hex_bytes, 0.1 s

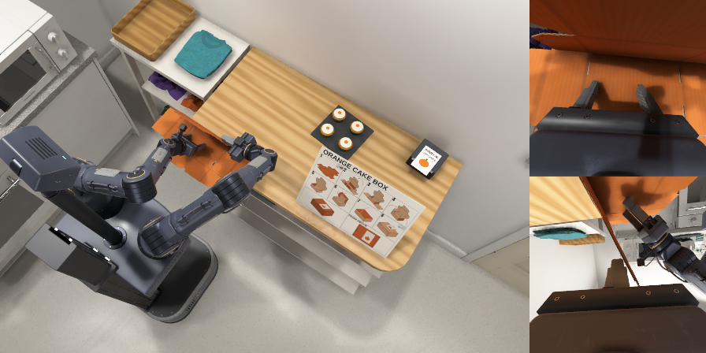R -163 1512 785, -75 32 58, -61 0 -79, 0. L -304 1654 845, 40 74 55, 81 0 -59, 68. Base. Camera 1671, 0 93 38, 100 0 0

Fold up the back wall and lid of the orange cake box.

81B6AE80180371E800FFF800800800800800800619800800800
